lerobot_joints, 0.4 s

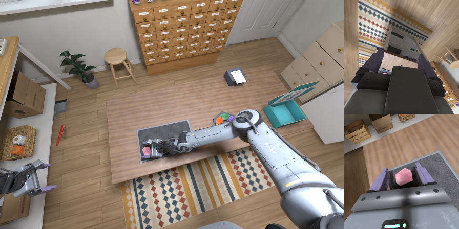R joints 57 17 -120 83 4 -8 -119, 387 111 931, 18 75 -63, 97 -23 0, 70. L joints -17 106 -20 110 -44 3 -142, 338 525 1094, 10 -5 -99, 95 31 8, 94. Torso joints 727. Head -13 66. Camera 218 -14 1757, 40 -9 -91, -23 -97 0
{"right_j1.pos": 57.0, "right_j2.pos": 17.2, "right_j3.pos": -120.1, "right_j4.pos": 83.4, "right_j5.pos": 3.5, "right_j6.pos": -7.9, "right_j7.pos": -118.8, "right_grip.pos": 75, "left_j1.pos": -16.7, "left_j2.pos": 105.7, "left_j3.pos": -20.2, "left_j4.pos": 110.1, "left_j5.pos": -43.8, "left_j6.pos": 3.2, "left_j7.pos": -141.6, "left_grip.pos": 100, "t1.pos": 727.5, "pan.pos": -13.4, "tilt.pos": 66.0}

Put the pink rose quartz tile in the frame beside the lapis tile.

{"right_j1.pos": 56.7, "right_j2.pos": 17.1, "right_j3.pos": -120.1, "right_j4.pos": 82.9, "right_j5.pos": 3.8, "right_j6.pos": -7.7, "right_j7.pos": -118.9, "right_grip.pos": 75, "left_j1.pos": -16.7, "left_j2.pos": 105.7, "left_j3.pos": -20.2, "left_j4.pos": 110.1, "left_j5.pos": -43.8, "left_j6.pos": 3.2, "left_j7.pos": -141.6, "left_grip.pos": 100, "t1.pos": 727.4, "pan.pos": -13.4, "tilt.pos": 66.0}
